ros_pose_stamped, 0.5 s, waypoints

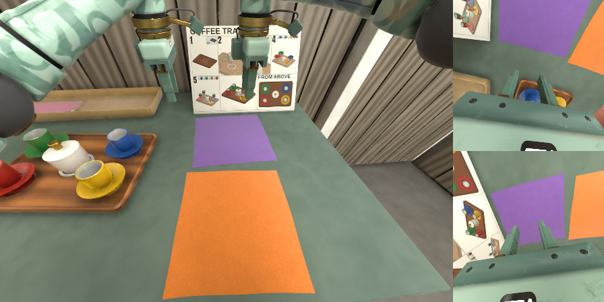R 673 -105 163, 3 0 -100, -100 -1 -3, 40. L 672 95 164, 4 -1 -100, -100 -1 -4, 40. Base. Head -6 46. Camera 272 -8 342, 69 -7 -72, -10 -100 0
right_pose: {position: {x: 0.6729, y: -0.1054, z: 0.1628}, orientation: {x: -0.709, y: 0.705, z: -0.012, w: 0.008}}
right_gripper: {position: 0.0402}
left_pose: {position: {x: 0.6718, y: 0.0949, z: 0.1635}, orientation: {x: -0.711, y: 0.703, z: -0.019, w: 0.011}}
left_gripper: {position: 0.0401}
base: {forward: 0.0000, left: 0.0000, turn_left: 0.000}
head: {pan: -0.099, tilt: 0.801}

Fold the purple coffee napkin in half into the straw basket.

right_pose: {position: {x: 0.6721, y: -0.1660, z: 0.0490}, orientation: {x: -0.714, y: 0.700, z: 0.001, w: -0.002}}
left_pose: {position: {x: 0.6692, y: 0.0359, z: 0.0500}, orientation: {x: -0.714, y: 0.701, z: -0.006, w: -0.003}}
base: {forward: 0.0001, left: 0.0002, turn_left: 0.000}
head: {pan: -0.098, tilt: 0.801}
